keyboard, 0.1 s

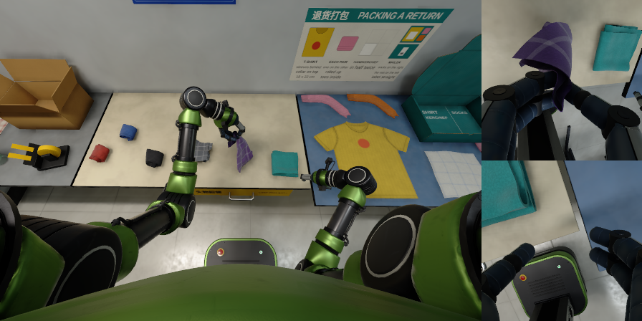R 310 774 305, 0 96 28, 96 8 -26, 55, tips 0 -36 145, 12 36 147, -12 36 147. L -20 643 450, 30 95 -1, 95 -30 -3, 0, tips 0 6 144, 12 -6 144, -12 -7 143. Base. Head 0 62. Camera 1665, 0 88 47, 100 0 0

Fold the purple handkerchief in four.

R> x1 L> a6 f4
